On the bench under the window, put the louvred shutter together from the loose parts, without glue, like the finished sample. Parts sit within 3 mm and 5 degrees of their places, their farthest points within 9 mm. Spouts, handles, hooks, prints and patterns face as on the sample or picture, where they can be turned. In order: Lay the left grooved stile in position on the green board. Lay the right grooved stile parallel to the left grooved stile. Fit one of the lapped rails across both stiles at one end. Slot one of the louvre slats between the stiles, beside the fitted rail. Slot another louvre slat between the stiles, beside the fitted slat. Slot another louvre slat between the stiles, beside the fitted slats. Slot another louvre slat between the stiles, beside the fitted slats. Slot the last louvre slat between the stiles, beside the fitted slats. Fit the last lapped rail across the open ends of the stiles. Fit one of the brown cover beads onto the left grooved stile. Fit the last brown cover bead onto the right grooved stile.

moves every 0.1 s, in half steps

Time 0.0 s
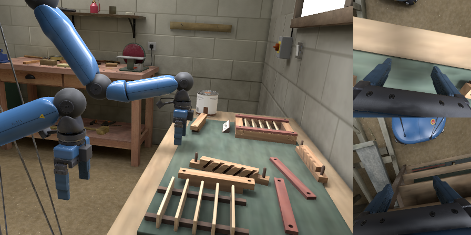C517 R437604417500600500518500598094e361568408 L509604514500600500518500598094e429554514

hold
B501501503
B504503512
B508506525
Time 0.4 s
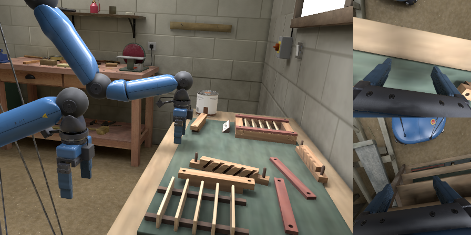C517 R439604419500600500516500599094e363568408 L508604518500600500516500599094e429554515

B512510537
B515513547
L504504505 B518516556
B520518564
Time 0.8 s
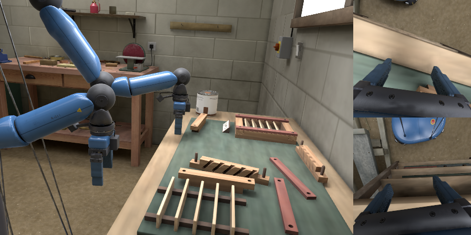C517 R454604439500600500500500600094e378568414 L507604547500600500500500600094e429554530

B522519570
B522520573
B523521575
B522520574
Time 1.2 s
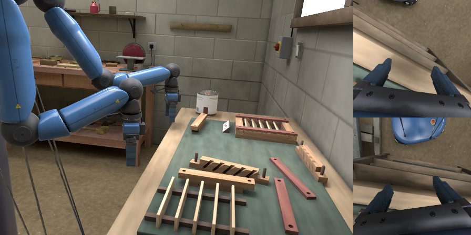C517 R468604470500600500477500597094e399568429 L495604588500600500478500597094e423554553

B522519572
B520518567
B519517560
B516514552
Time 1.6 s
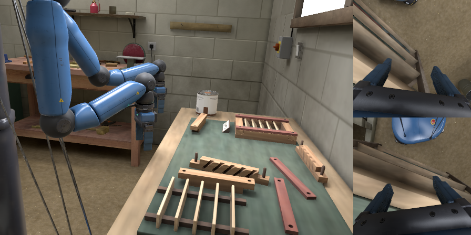C517 R475604500500600500458500591094e416568447 L478604621500600500459500591094e413554573

B513511542
B510508532
B506505519
B503502509
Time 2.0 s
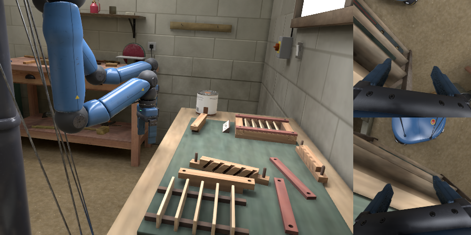C517 R475604513500600500451500587094e423568456 L468604633500600499451501587094e407554581

B503500507
B507499516
B513500530
B518500542
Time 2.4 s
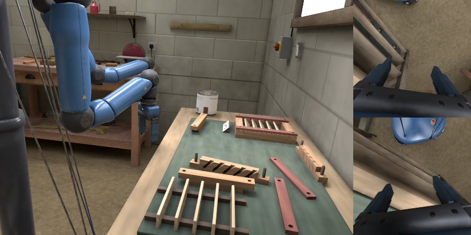C517 R477604520500600501445500584094e427568460 L462603639500600500445500584094e405554584

B523500551
B526501559
B529501567
B530501572
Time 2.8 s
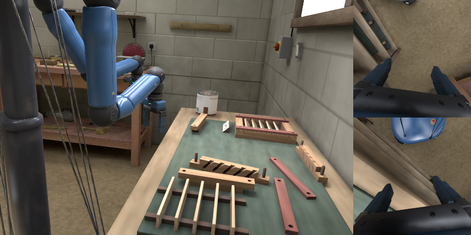C517 R481604546500600500430500572094e442568475 L443604660500600500430500572094e398554593

R497498499 B531501574
B531501574
B530501572
B529501569
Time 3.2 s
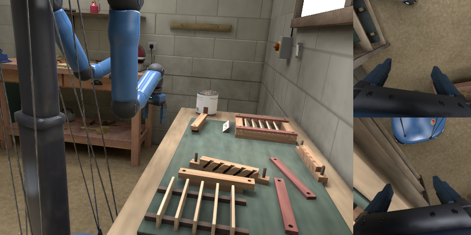C517 R478604575500600500416500554094e456568498 L415604677500600500416500554094e387554603

B527501564
B523500556
B519500546
B515500536
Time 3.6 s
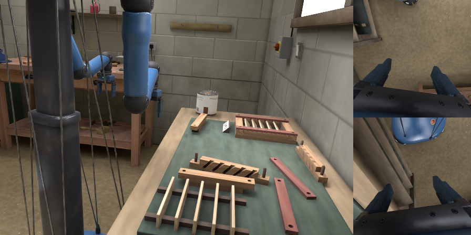C517 R471604595500600500408500539094e464568517 L393604686500600500408500540094e376554608

B510500525
B505500513
hold
hold
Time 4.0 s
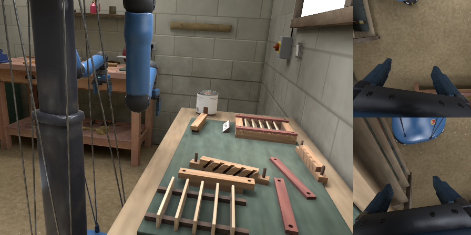C517 R470604599500600500407500536094e465568522 L388604687500600500407500536094e373554609

hold
hold
hold
R503498501 L501498502
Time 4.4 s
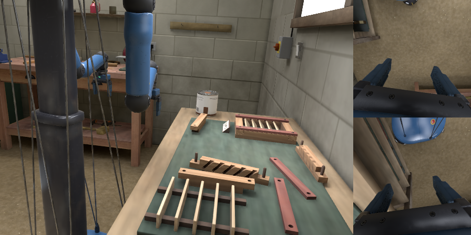C517 R470604599500600500407500536094e465568522 L388604687500600500407500536094e373554609

R511490494506500500500 L501486502506500498500
R525480485514498497500 L501470502512500498500
R545474472518498496500 L500460500516500497500
R565470461519498494460 L501454502518500496500
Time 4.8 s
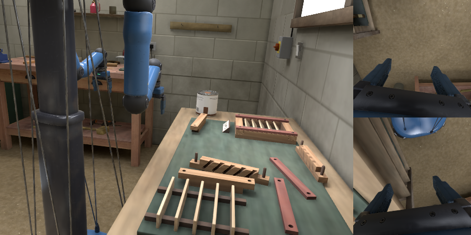C517 R477599595502599511406498535094e464568516 L388597688502600509407499536094e373556606

R577468453514496491460 L501454502516500499500
R584468448509496490460 L501456504516500499500
R588470447505496490463 L500458506518500496500
R589468445502496487500 L500458506518500496500
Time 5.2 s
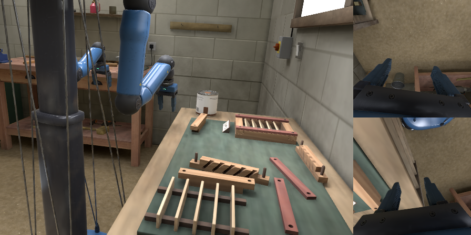C517 R496592583508598518405502532048e458566508 L388587688504597523407496536094e372558602

R591468444501498485500 L500456506516500497500
R590468442501498485500 L501454504516500497500
R590468442499498484500 L501454504518500496500
R590468442496498482500 L501456504518500496500
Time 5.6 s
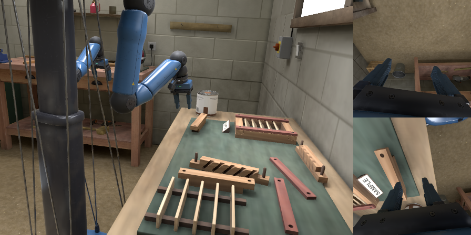C517 R516585570519596519405513530047e453566511 L388577690507593535407494535094e372559600

R592468441494498483500 L501456504516500497500
R592468441493498485500 L501456504516500499500
R591468444491498486500 L501456504518500498500
R590468442491498486500 L501454504518500496500
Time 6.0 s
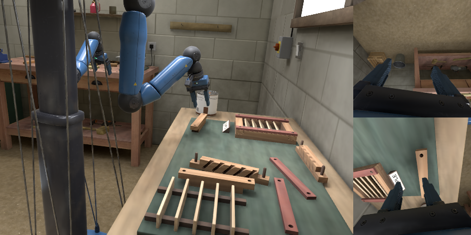C517 R535578558529595515407524527047e458568519 L389567690509588547406491534094e371560598

R592468441491498486500 L499454504518500496500
R591466439491498486500 L499454504516500497500
R590468440490498489500 L501452502512500498500
R590468442490498489500 L501448502508500499500
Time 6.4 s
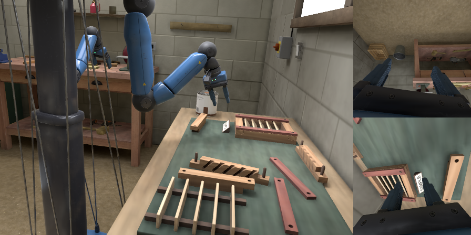C517 R555571544537592510409534524047e471568524 L389557691511582557406489533094e371560598

R592466441490498489500 L501448502504500499500
R590466442490498491500 L501450502504500499500
R588468441490500495500 L500450500
R588468441490500495500 L500448500504500499500
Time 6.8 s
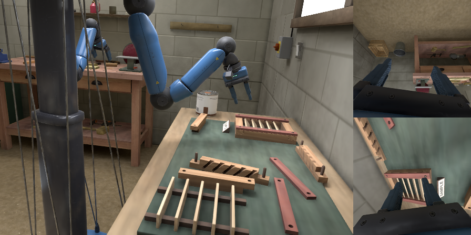C517 R575564531542591504411540520047e489565525 L389545691511580559406489533094e372558603

R588466441490498497500 L500448500504500499500
R586466441491498499500 L500450500504500501500
R584468444492498503500 L500454500504500501500
R584468444493498504500 L501462502
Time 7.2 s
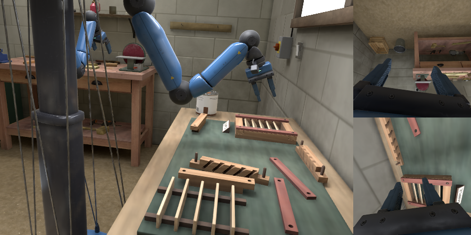C517 R594557518541591499410541516047e508557522 L389535691512578561406488533094e373554609

R584468442494496506500 L501478502
R584468442494496508500
R581468445496498514500
R577470446496498520500
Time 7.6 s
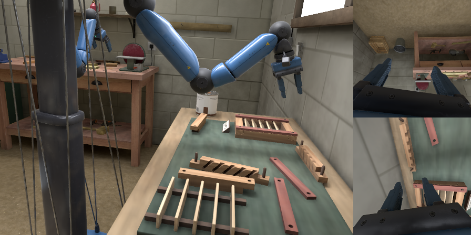C517 R612550505532595497406532512047e527544516 L389533692512578561406488533094e374553611

R568474452498496526500
R560478459501496529500
R547480465503498528500
R537484473503498527500
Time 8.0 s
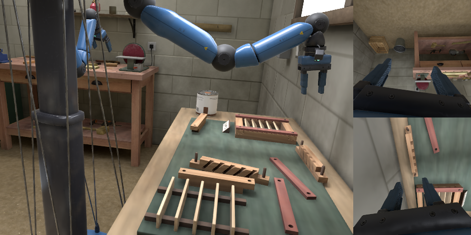C517 R624546496510599498401511510047e544521510 L389533692512578561406488533094e374553611

R531490479503498520500
R526494483503500516500
R515498489501500510500
R505498496
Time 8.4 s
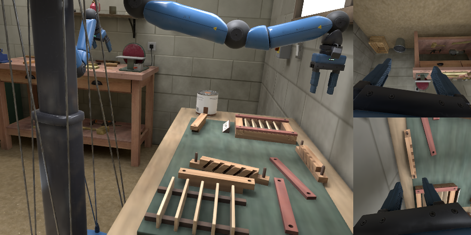C517 R629545493499600500400499509047e552500507 L389533692512578561406488533094e374553611

hold
hold
hold
R500502500 L499502498
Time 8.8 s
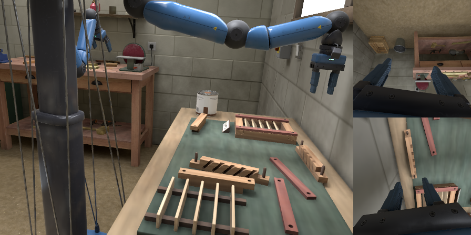C517 R629545493500600500400500509047e552500507 L389533692512578561406488533094e374553611

R500512500e500512500 L499510498e499514498
R500522500e500524500 L498522501e500526500
R500532500e500534500 L500534500e501536502
R500540500e500540500 L500540500e499542498
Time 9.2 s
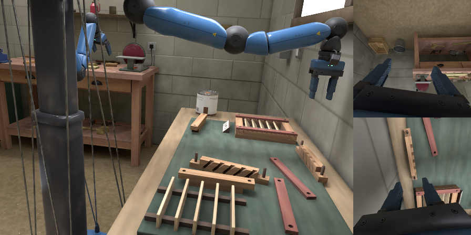C517 R629551493500600500400500509047e552504507 L389539691512578561406488533094e374558611

R500550500e498544501 L500550500e497546492
R500548500e500544500 L500548500e497544492
R500540500e500540500 L500542500e499542498
R500540500e500540500 L500540500e499542498
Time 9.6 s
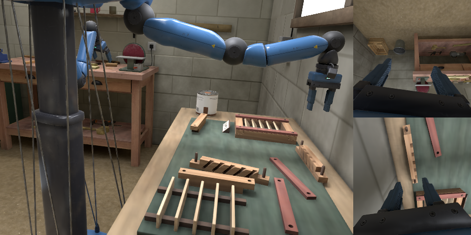C517 R629562493500600500400500509047e551514507 L389550692512578561406488533094e374568610

R498538501e500540500 L498538501e500540500
R498536501e500540500 L500534500e501538502
R500536500e500538500 L500536500e500538500
R500538500e500538500 L500538500e499540498
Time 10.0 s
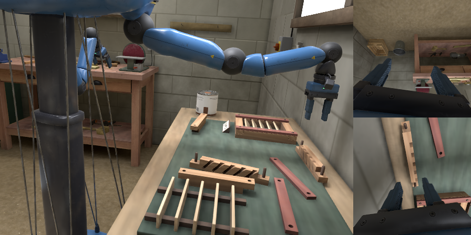C517 R629570493500600500400500509047e551523507 L389558692512578561406488533094e374576610

R499538498e500538500 L499540498e499540498
R499536498e500538500 L499536498e500540500
R500538500e500538500 L498536501e500540500
R500538500e500538500 L498538501e500540500
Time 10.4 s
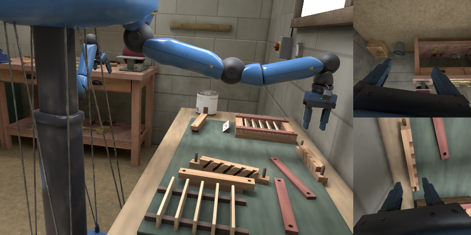C517 R629579493500600500400500509047e551532507 L389567692512578561406488533094e374585610

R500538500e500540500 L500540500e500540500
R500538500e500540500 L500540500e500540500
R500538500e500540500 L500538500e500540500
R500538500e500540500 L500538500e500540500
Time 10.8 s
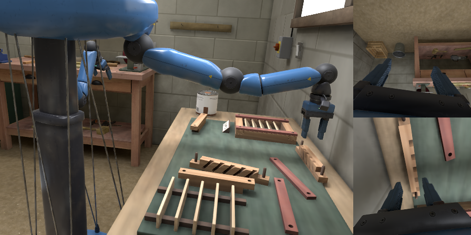C517 R629588493500600500400500509047e551540507 L389576692512578561406488533094e373594610

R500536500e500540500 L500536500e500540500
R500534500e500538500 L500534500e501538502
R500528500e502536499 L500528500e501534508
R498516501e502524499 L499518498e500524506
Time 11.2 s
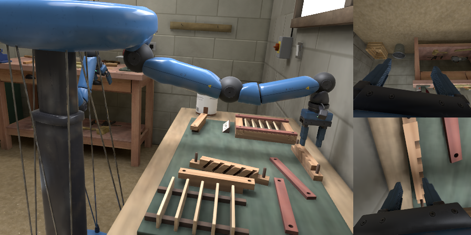C517 R629595493500600500400500509047e552549507 L389583692512578561406488533094e374602611

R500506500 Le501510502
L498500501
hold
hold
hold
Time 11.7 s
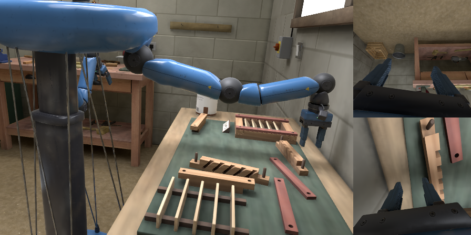C517 R629595493500600500400500509047e552550507 L389583692512578561406488533094e374603611

R497500499495500497500
R491500499489498493500
R485500499483498493500
R478500497477498495500
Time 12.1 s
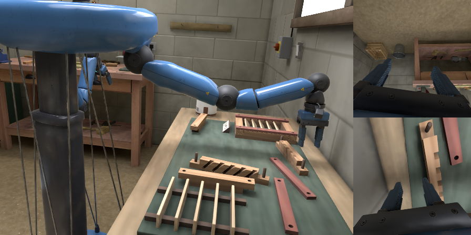C517 R628595492504600492400504508047e549559509 L389583692511578561406488533094e374603611

R476498498473498496500 L500500500
R476498498472500497500
R476498498472500497500
R474498498473500496500
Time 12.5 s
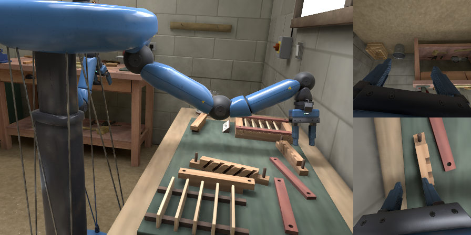C517 R622595492507596471401509506047e545570515 L389583692511578561406488533094e374603611

R474496498473500496500
R476496498472500497500
R475496500472500499500
R475500500473500503500
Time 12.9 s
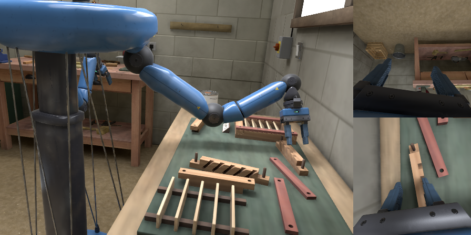C517 R616594492509587452401513504047e540579521 L389583692511578561406488533094e374603611

R480518498482500510500
R489536498491500516500
R494538500495500516500
R497532499498500513460
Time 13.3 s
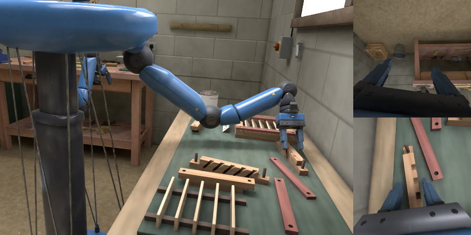C517 R613600492501583444400503503047e538581524 L389583692512578561406488533094e374603611

R497522499500500506460
R498514501501500502460
hold
R500502500
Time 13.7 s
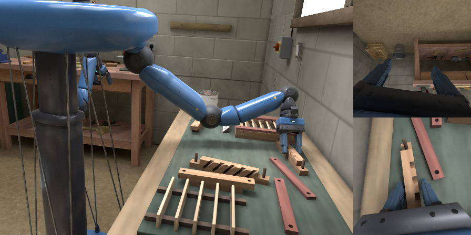C517 R613603492498583444400500503035e539581524 L389583692512578561406488533094e374603611

R500500500500500500465
hold
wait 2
R499498498 L500498500
R499492498e499492498 L500490500e499492498
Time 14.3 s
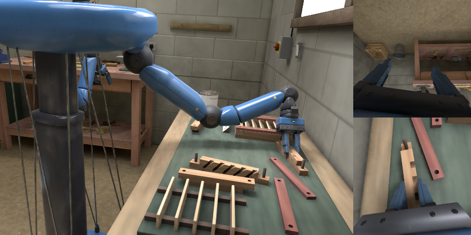C517 R613603492498583444400500502028e539581524 L389583692512578561406488533094e374603611

R500480500e500480500 L500480500e499480498
R500470500e500470500 L499470498e499472498
R500460500e500464500 L497462499e500464500
R500452500e502458499 L498454501e501458504
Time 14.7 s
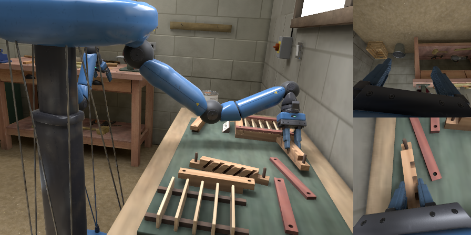C517 R613597492499583444400500502028e539575524 L389577692512578561406488533094e374597612

R500448500e502458499 L500450500e500456506
R498454501e500460500 L500456500e501458502
R498460501e497462499 L500460500e499460498
R499462498e499460498 L500460500e499462496
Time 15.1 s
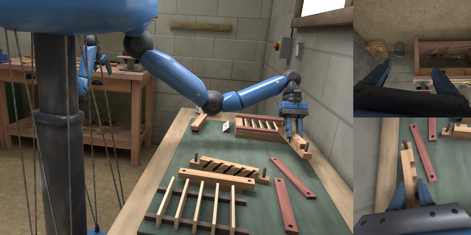C517 R613587492499583444400500502028e539565524 L389566692512578561406488533094e374587612

R499460498e500460500 L499460498e499460498
R500458500e500460500 L499460498e499460498
R500456500e500460500 L498458501e500460500
R500458500e500460500 L498460501e500460500
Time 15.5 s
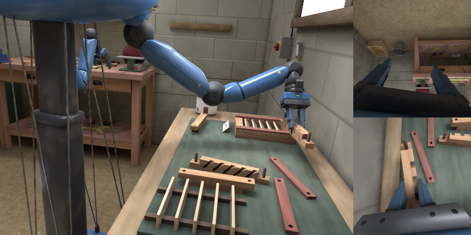C517 R613577492499583444400500502028e539556524 L389557692512578561406488533094e374578613

R500458500e500462500 L500460500e500460500
R500460500e500462500 L500460500e499462498
R500460500e500462500 L500460500e499462498
R498462501e498462501 L500462500e499462496
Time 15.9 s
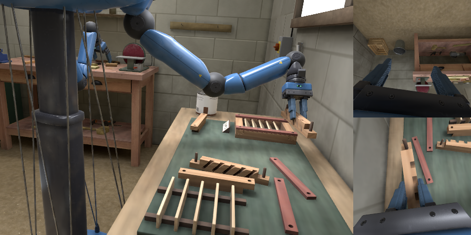C517 R613569492499583444400500502028e539547524 L389548692512578561406488533094e374569613

R498458501e498460501 L500458500e499460498
R500458500e500460500 L497458499e499460498
R500458500e500460500 L497458499e500460500
R499460498e499462498 L500460500e499462498
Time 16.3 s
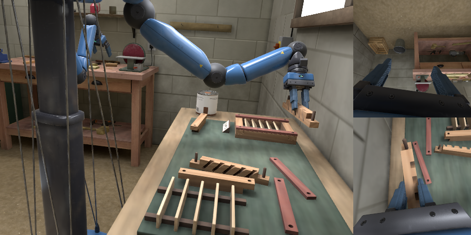C517 R613559492499583444400500502028e539538524 L389539691511578561406488533094e374560613

R499460498e499462498 L500462500e499462498
R500460500e500462500 L500462500e499462498
R500462500e500462500 L500462500e499462498
R498466501e498464501 L500466500e498464494
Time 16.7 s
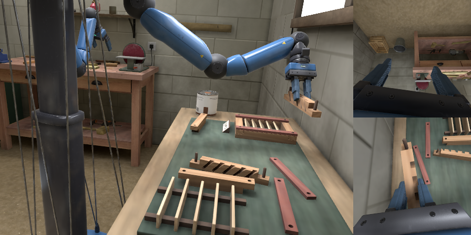C517 R613551492499583444400500502028e539529524 L389531692512578561406488533094e374551612

R498474501e496468499 L498476501e498470488
R500486500e497482499 L498486501e497482492
hold
hold
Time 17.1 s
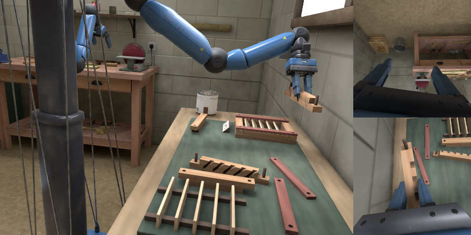C517 R613548492498583444400500502028e538525524 L389527692512578561406488533094e374547611

hold
R500496500
hold
R494500500500498500500
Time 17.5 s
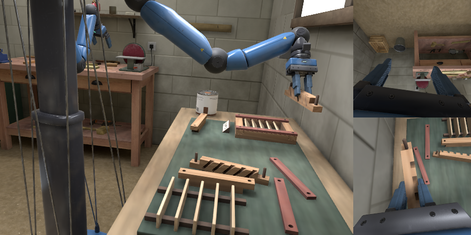C517 R613548492498583444400500502028e539525524 L389527692511578561406488533094e374547611

R482508502500492500500
R468522505500484500500
R454542507500476500500
R442558509500470500500
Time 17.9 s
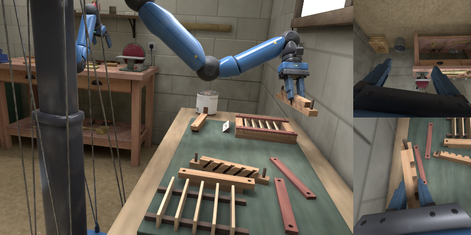C517 R607553493505583444400500490028e530535524 L389527692511578561406488533094e374547611

R436566511500468500500
R434570512500468500500
R432572510500468500500
R432574510500466500500
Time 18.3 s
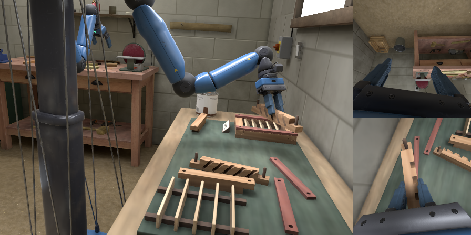C517 R592569495519583448406500466028e507552524 L389527692511578561406488533094e374547611

R434574512500466500500
R434572512500468500500
R434572512500468500500
R437570513500468500500
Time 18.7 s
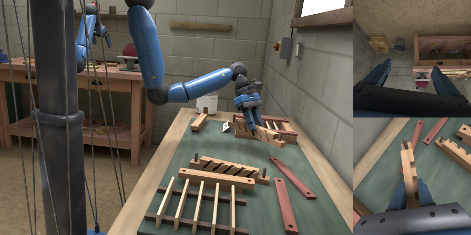C517 R578585498532583454418500443028e482561523 L389527692511578561406488533094e374547611

R443564511500472500500
R452556508500476500500
R467544507500482500500
R479530505500490500500
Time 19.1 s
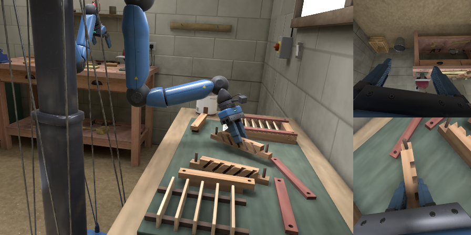C517 R567598500541583461430500428028e464562523 L389527692512578561406488533094e374547611

hold
hold
hold
hold
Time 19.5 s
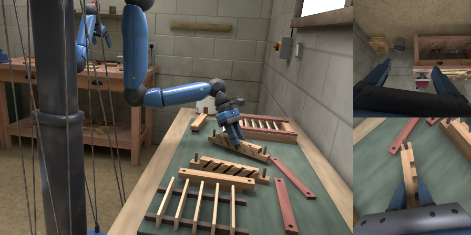C517 R566600501541583462431500427028e463562523 L389527692511578561406488533094e374547611

hold
hold
R499498498
hold
hold
